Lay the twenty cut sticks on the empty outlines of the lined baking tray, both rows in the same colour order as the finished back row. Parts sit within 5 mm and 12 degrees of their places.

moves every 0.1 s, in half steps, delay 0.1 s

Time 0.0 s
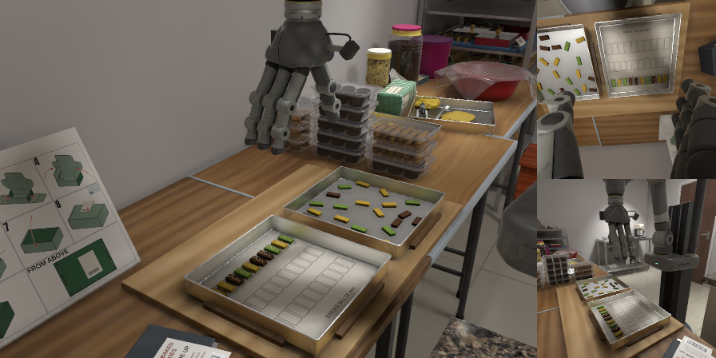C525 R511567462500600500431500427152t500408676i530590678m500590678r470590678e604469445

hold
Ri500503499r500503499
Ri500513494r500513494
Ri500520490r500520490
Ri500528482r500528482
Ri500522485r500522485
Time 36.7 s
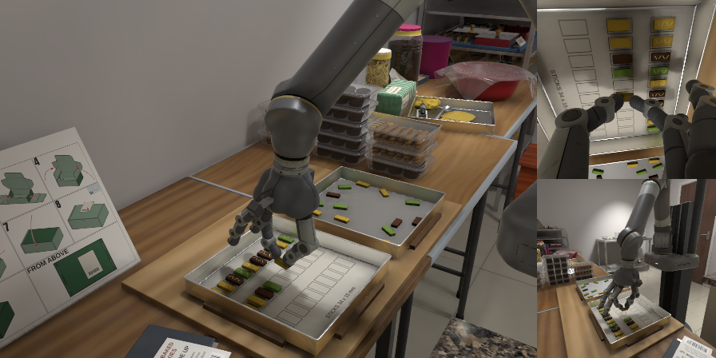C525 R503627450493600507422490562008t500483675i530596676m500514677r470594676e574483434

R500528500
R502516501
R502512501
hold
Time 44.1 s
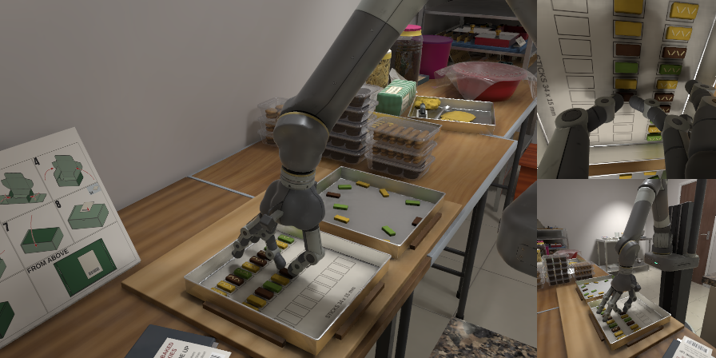C525 R506633454491599506418490557008t500483675i530595676m500514677r470600675e571486437

R500494500t500495500i500520489m500504500r500513492
R504484502t500491501i500522487m500509501r500522485
R514460508500494500500t500491501i500516489r500519486
R527442519500484500500i500514489r500511491
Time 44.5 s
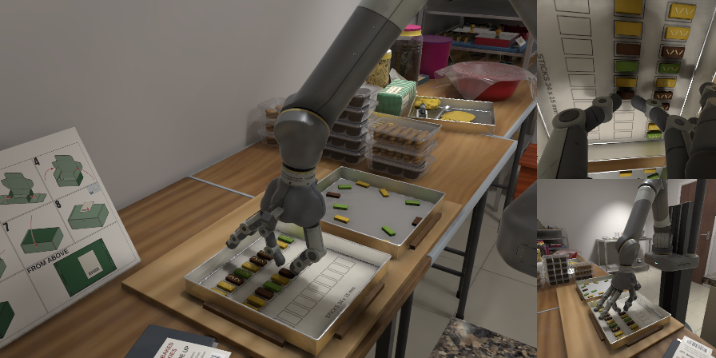C525 R507631455492599506418490556017t500479675i530614666m500519677r470616664e572485437

R550442535499472497500r500505495
R574456550497458497500i500506495r500505496
R589478561498446495500r500505496
R596494565500438496500
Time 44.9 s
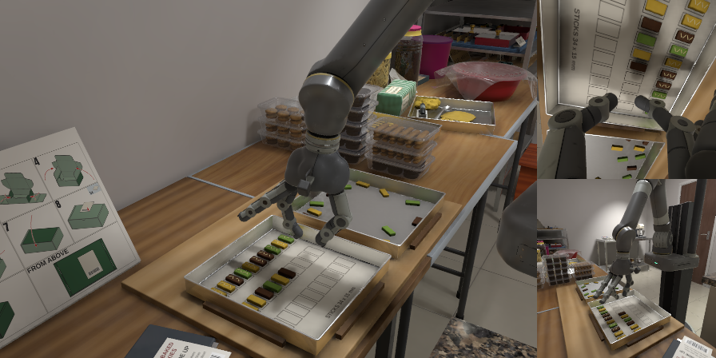C525 R519620463491600503406491534025t500474676i530624657m500523678r470621661e585476443

R595500562500436496500r500503497
R595500562499434493500
R594500564501432494500
R594500564501430494500
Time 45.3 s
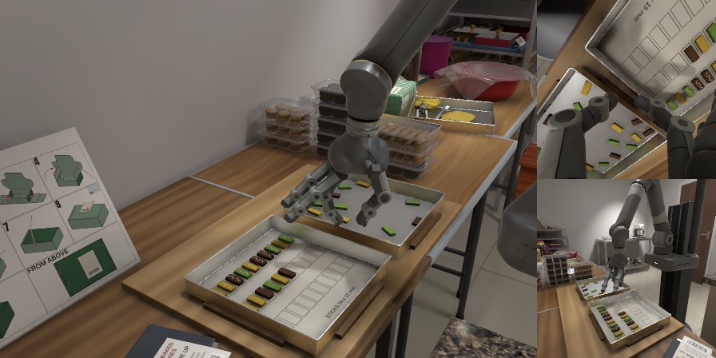C525 R540619477494600499401494485026t500474676i530624657m500523678r470624657e598472452

R599500564502430495500
R602506565502430495500
R605510569502430495500
R599524564504438495500
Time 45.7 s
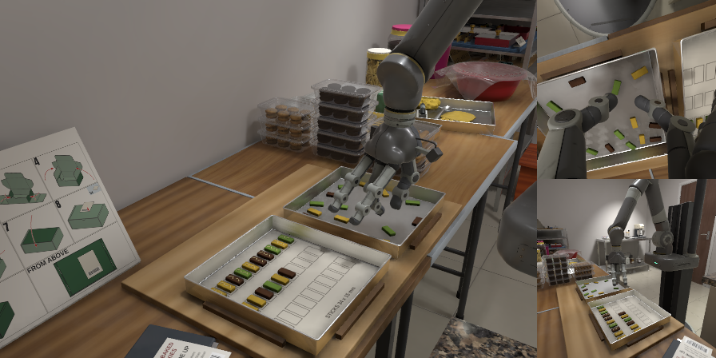C525 R562620491498600498423497436026t500474676i530625657m500523678r470625657e608470457

R587536556504450495500e505508533
R563534541504464495500
R537524525503478497500
R517514512503490499500
